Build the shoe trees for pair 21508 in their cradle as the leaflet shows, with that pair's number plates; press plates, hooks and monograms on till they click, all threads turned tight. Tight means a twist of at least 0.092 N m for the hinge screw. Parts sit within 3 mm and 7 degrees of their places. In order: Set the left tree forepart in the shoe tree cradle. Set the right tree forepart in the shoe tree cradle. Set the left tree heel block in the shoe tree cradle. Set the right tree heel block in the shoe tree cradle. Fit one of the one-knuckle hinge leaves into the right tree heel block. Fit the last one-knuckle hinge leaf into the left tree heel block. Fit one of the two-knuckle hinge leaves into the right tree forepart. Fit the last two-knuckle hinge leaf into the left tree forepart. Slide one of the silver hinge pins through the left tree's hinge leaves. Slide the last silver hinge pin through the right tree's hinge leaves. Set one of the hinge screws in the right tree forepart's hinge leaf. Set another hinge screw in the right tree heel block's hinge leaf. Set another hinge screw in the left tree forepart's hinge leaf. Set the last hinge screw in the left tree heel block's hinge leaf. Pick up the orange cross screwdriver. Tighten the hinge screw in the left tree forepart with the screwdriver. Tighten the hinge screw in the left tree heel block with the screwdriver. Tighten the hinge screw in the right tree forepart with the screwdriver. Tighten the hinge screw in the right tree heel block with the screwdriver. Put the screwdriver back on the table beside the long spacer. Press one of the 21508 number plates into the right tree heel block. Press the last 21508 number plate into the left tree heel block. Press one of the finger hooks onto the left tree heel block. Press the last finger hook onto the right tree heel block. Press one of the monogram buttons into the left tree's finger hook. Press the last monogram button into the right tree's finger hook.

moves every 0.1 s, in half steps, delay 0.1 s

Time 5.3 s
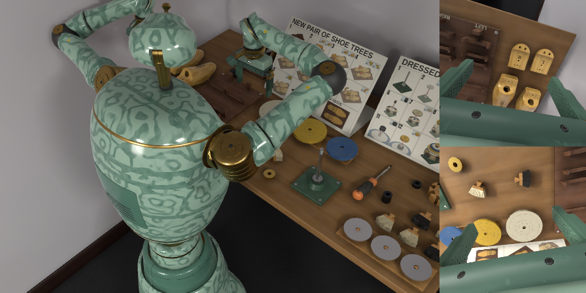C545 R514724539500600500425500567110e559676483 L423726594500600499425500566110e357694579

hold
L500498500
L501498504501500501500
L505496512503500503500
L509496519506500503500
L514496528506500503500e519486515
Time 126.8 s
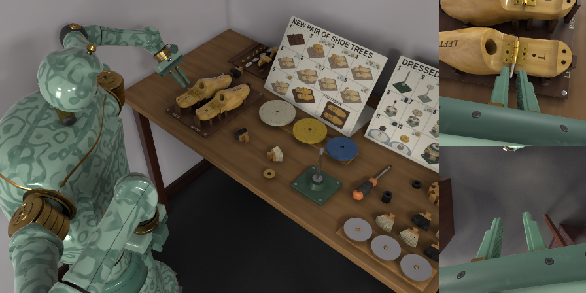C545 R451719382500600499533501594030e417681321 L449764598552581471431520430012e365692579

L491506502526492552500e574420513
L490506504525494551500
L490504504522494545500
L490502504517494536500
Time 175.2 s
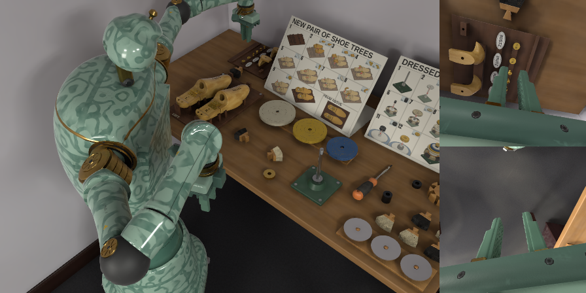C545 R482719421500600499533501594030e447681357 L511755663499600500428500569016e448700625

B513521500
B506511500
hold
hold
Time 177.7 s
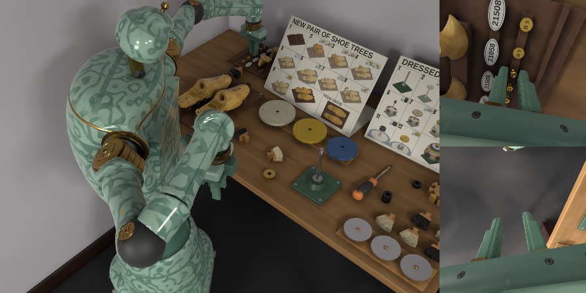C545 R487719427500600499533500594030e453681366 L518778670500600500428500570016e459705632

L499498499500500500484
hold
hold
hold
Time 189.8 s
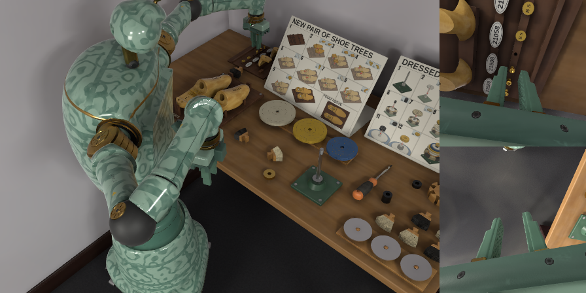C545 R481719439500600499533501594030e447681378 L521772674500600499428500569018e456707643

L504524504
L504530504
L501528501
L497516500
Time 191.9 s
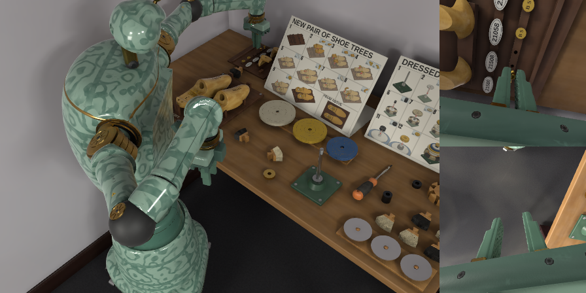C545 R481719439500600499533501594030e447681378 L521772675500600500428500569008e457707643

hold
hold
B498498500
B492492500
B483484500
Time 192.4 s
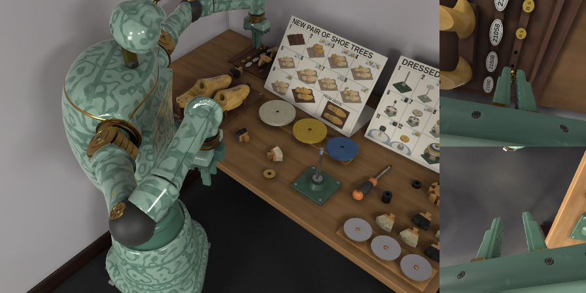C545 R481719439500600499533501594030e447681378 L521772674500600500428500569008e457707643

L494492497 B475476500
B469470500
B466468500
B466468500
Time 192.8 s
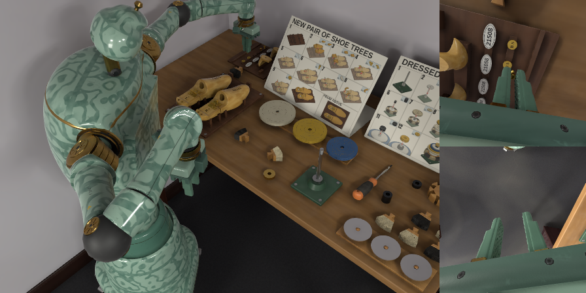C545 R468719429500600499533501594030e436681370 L508771665500600500428500569008e446707635

B468470500
L500500500 B473474500
B481481500
B490490500
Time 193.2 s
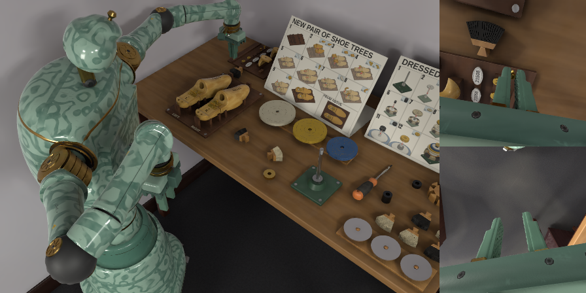C545 R454719419501600499533500594030e422681359 L494771654500600500428500569008e432707624

hold
hold
hold
hold
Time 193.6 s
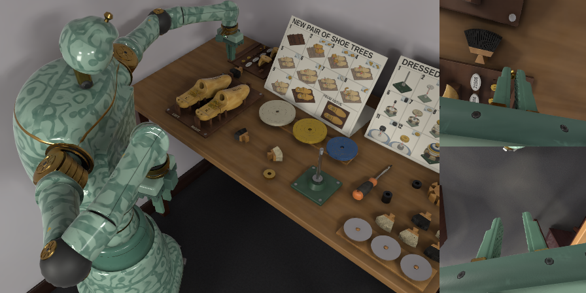C545 R453719418500600499533501594030e419681357 L493772653500600500428500569008e429707622

hold
hold
L493486469
L485470433
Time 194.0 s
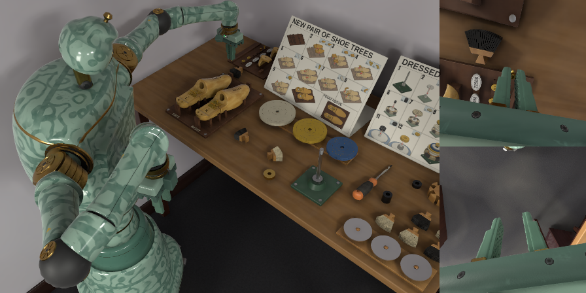C545 R453719418500600499533501594030e419681357 L493771653500600500428500569008e429707622

L477460410500502500500
L476460403
L479462400
L479462400
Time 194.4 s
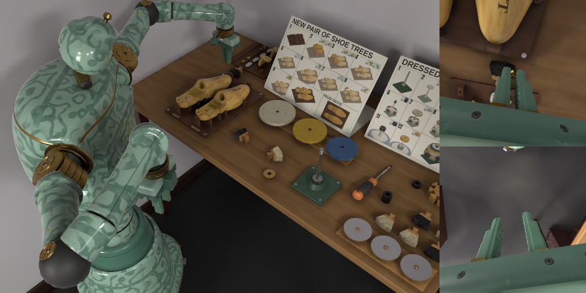C545 R453719418500600499533501594030e419681357 L489763634500600501429500570008e419699624

L478460398499502501500
L475462398
L477466397
L478472396
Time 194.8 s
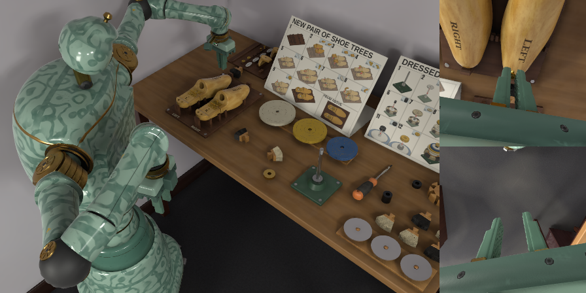C545 R453719418500600499533501594030e419681357 L484756613500600501429499571008e414694625

L477482397497502503500
L475490393
L477502394
L477512397
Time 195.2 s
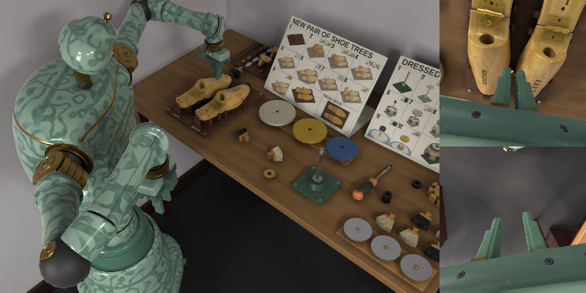C545 R453719418500600499533501594030e419681357 L480752591500600500430499571008e416695625

L479526406497502500500
L483536418
L488534446
L493526471500500500500
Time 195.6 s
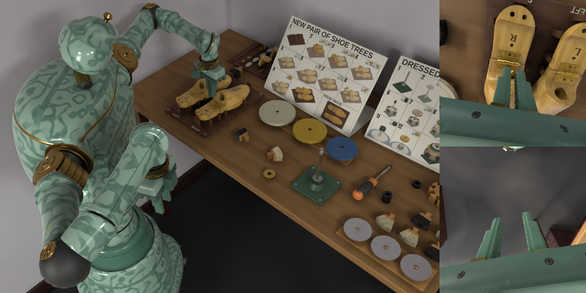C545 R453719418500600499533501594030e419681357 L476758573500600500430500572008e423702624

L496514487
hold
hold
hold
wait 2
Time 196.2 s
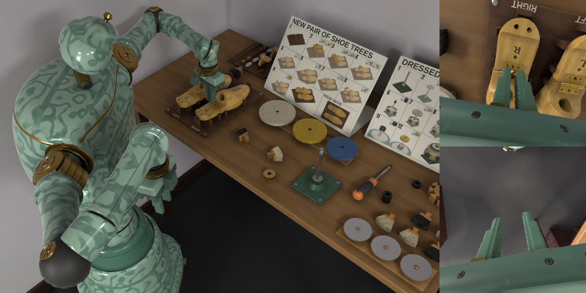C545 R453719418500600499533500594030e419681357 L475761570500600500430500572008e426705623

L497504500
L497508500
L499510499
L499512499
L499512499
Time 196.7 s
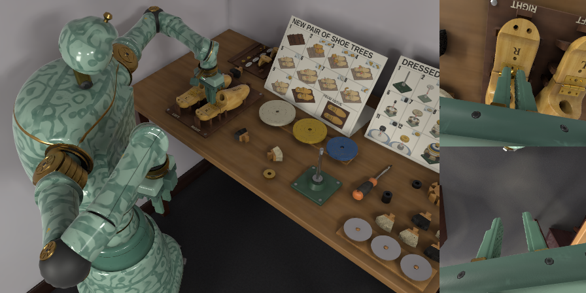C545 R453719418500600499533500594030e419681357 L475762570500600500430500572008e426705623

L499510499
L499510499
L499512501
L499510501
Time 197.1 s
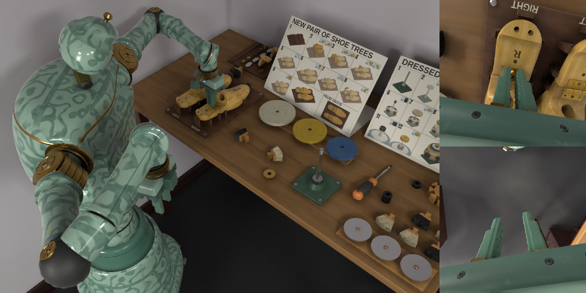C545 R453719418500600499533500594030e419681357 L475765570500600500430500572008e426706623

hold
hold
hold
L500500500500500500500
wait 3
L500500500500500500510
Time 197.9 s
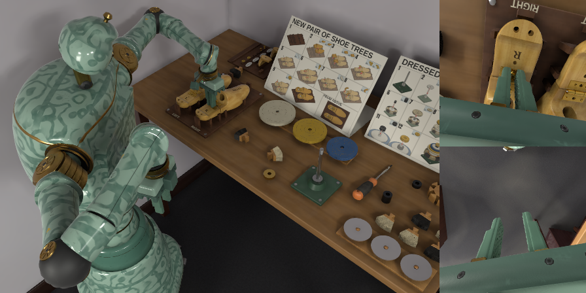C545 R453719418500600499533500594030e419681357 L475766570500600500430500572008e426706623

L500500500500500500507
hold
hold
L499492501
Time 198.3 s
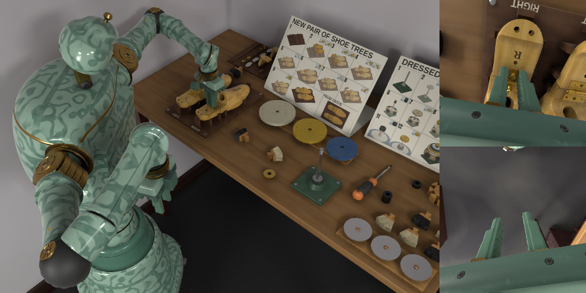C545 R453719418500600499533500594030e419681357 L475766570500600500430500572015e426706623

L498474504500498500500
L502458514
L510454534
L516462556
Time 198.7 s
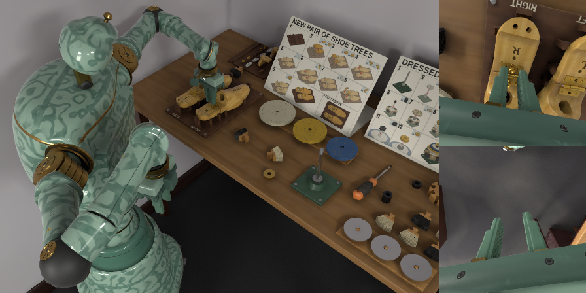C545 R453719418500600499533500594030e419681357 L475761571500600500430500571015e425704623

L519474577
L524486592
L526494600
L528502605500498500500
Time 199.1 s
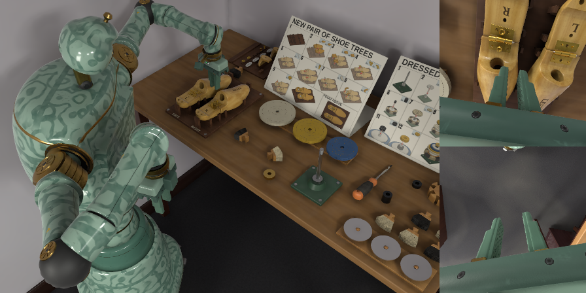C545 R453719418500600499533500594030e419681357 L479756586500600499430500571015e418697625

L528510605
L528518605
L528526605
L526532603
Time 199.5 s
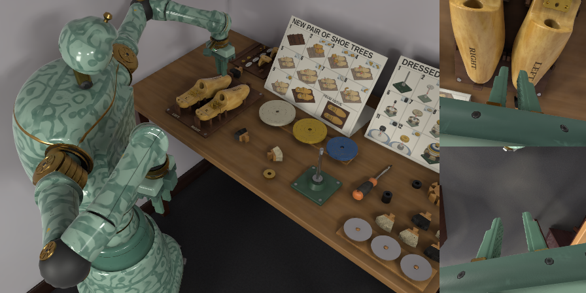C545 R453719418500600499533500594030e419681357 L485757608499600499429500571015e416695625

L526536600
L526538600503498500503
L528538602
L527536595
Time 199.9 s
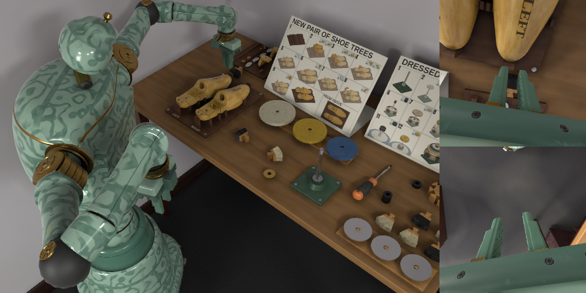C545 R453719418500600499533500594030e419681357 L491764630499600499429500570016e420700624

L523534585
L518526565
L510514532
hold
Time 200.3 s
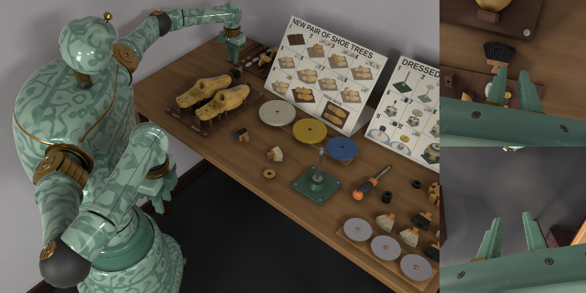C545 R453719418500600499533500594030e419681357 L496771648499600499429500570018e430709621

L500500500501498499500
hold
hold
B501501500
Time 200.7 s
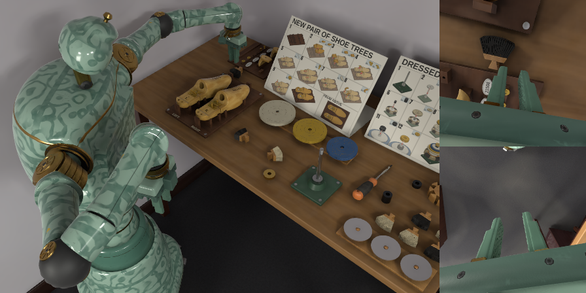C545 R453719418500600499533500594030e419681357 L496771649500600499428500570018e431710621

B504505500
B509512500
B515520500
B520526500
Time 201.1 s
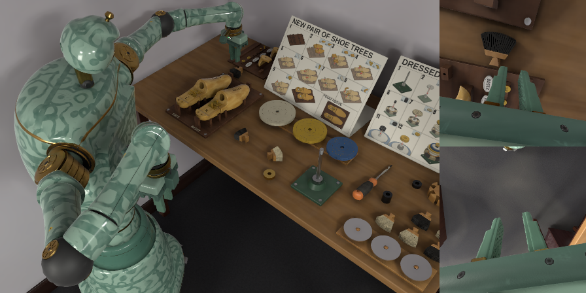C545 R454719420501600500533500594030e421681359 L498771650500600500428500570018e433710623

B524531500
B526534500
B527535500
B527534500
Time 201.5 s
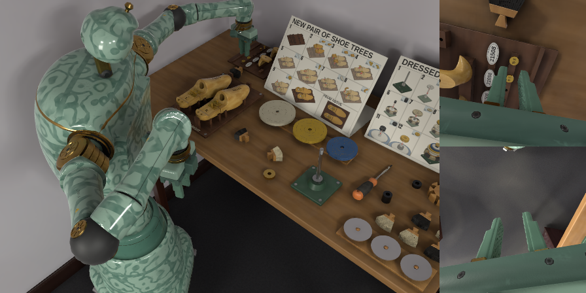C545 R466719431500600499533500594030e432681370 L510771662500600499428500570018e444710634

B525532500
B522529500
B519525500
B514518500
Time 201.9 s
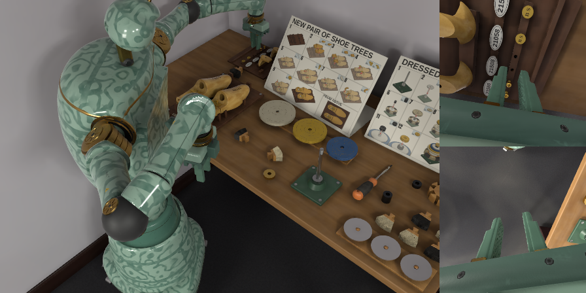C545 R478719444500600499533501594030e444681382 L522772674499600499428500570018e456710646

B508510500
hold
hold
hold
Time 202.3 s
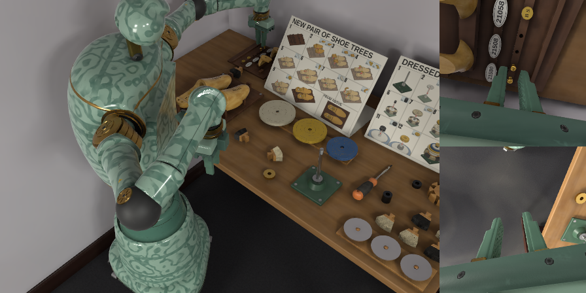C545 R483719448500600499533501594030e449681387 L526772679499600499428500570018e460710651

hold
L501514504
L503526506
L501532504
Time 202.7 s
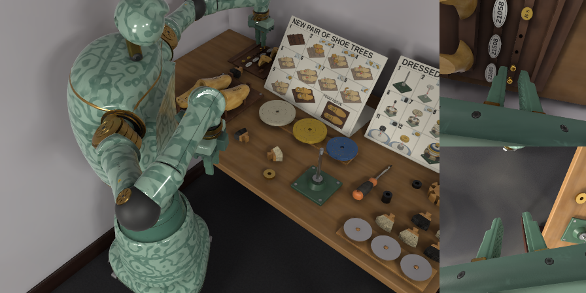C545 R483719448500600499533501594030e448681387 L526772679500600499428500570018e460710651

L501528501
L500516500
hold
hold
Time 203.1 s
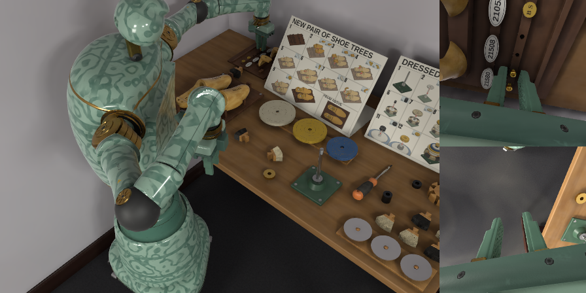C545 R482719448500600499533501594030e448681387 L527778680499600499428500570018e462713650

hold
L499500501500500500482
hold
hold
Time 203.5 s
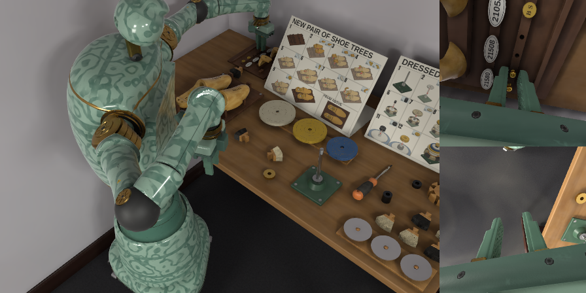C545 R482719448500600499533500594030e448681387 L526778680500600499428500570008e462713650

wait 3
L499486499
L499472499
L500466500
L500472500
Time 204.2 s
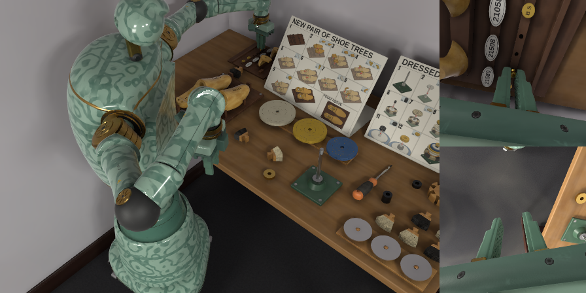C545 R482719448500600499533501594030e448681387 L526776680500600500428500570008e461712650

L500484500
hold
hold
hold
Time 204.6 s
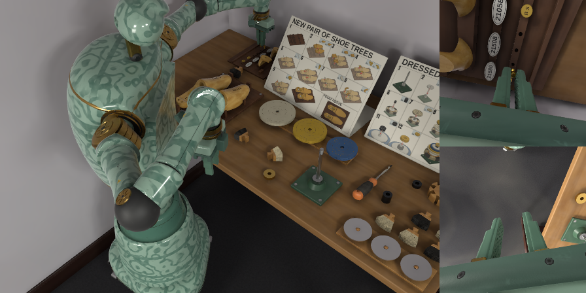C545 R482719448500600499533501594030e448681387 L526772680500600499428500570008e461711650

B499495500
B496485500
B492474500
B490465500
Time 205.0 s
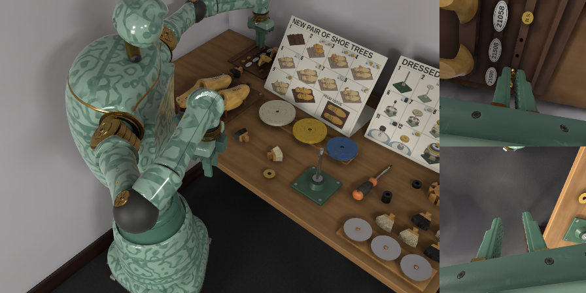C545 R481719445500600499533501594030e447681384 L525773676499600499428500570008e460711648

B488459500
B486454500
B486451500
B486451500
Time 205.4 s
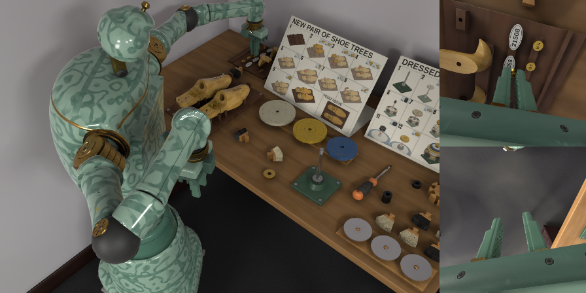C545 R474719427500600499533501594030e440681368 L518772659499600499428500570008e453711632

B487455499
B489461499
B491469500
B493478500
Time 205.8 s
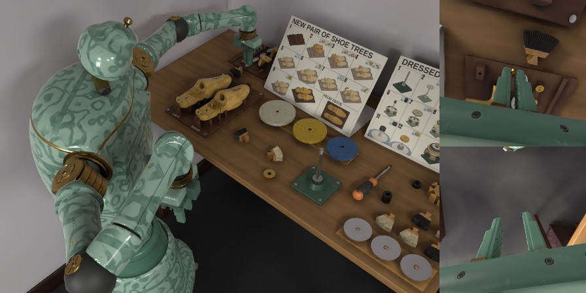C545 R466719409500600500533500594030e433681350 L510772641500600500428500570008e446711614

hold
hold
hold
hold
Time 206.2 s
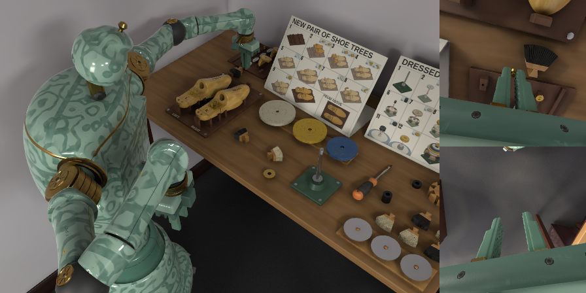C545 R464719406500600499533500594030e430681345 L509772638499600499428500570008e443711608

hold
hold
hold
L477484481
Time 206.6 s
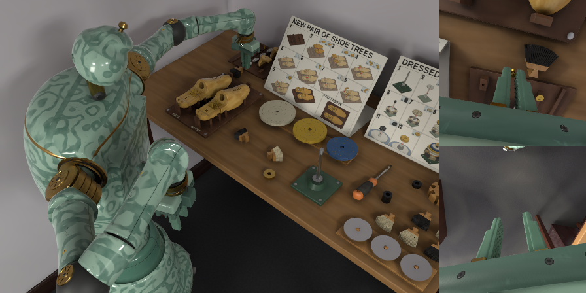C545 R464719406500600499533500594030e430681345 L509772637500600499428500570008e443711608

L451464458
L431452442
L425450436497502500500
L422452433
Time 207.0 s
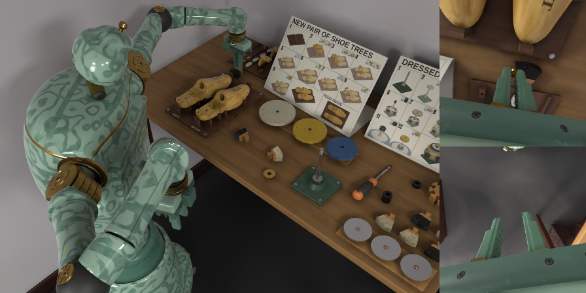C545 R464719406500600499533501594030e430681345 L499765629500600501428500570008e432700612

L422454433
L421458431499500501500e427426485
L418464431e429438481
L417472430
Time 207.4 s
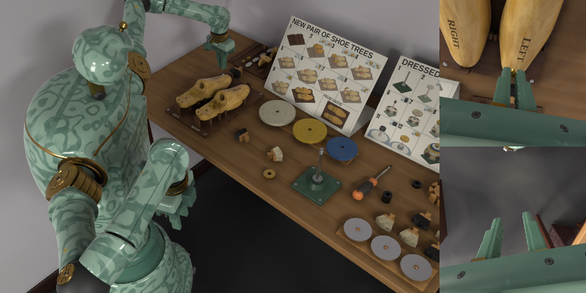C545 R464719406500600499533501594030e430681345 L483756615500600501429500570008e416680611

L417480430
L422490433499502501500
L431498442
L447510456
